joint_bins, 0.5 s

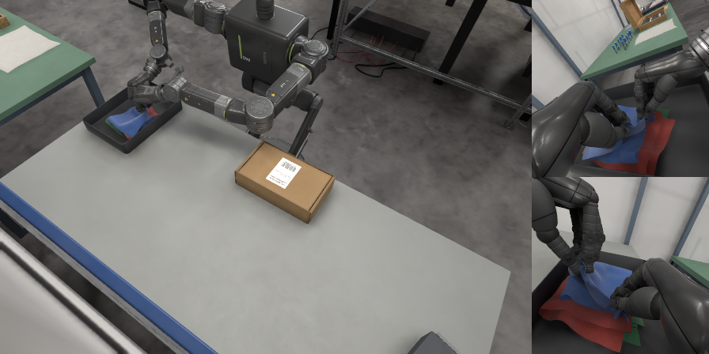R joints 107 94 -129 135 -9 -39 119, 440 -326 889, 53 30 -80, 84 -31 44, 0, tips 15 44 125, 21 54 127, 2 47 125, -12 47 122, -27 49 109. L joints 87 0 -85 81 75 -36 21, 454 -264 938, -4 -39 -92, -40 85 -34, 0, tips 13 -38 125, 21 -51 126, 5 -52 126, -12 -47 122, -28 -49 109. Torso joints 233. Base. Camera 1081 671 1883, -51 -31 -80, -55 83 3

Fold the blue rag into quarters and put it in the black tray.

130 129 138 126 150 135 113 0 128 128 128 128 128 128 128 128 128 128 128 128 128 128 128 129 126 133 119 145 122 120 0 128 128 128 128 128 128 128 128 128 128 128 128 128 128 128 128 128 128 128
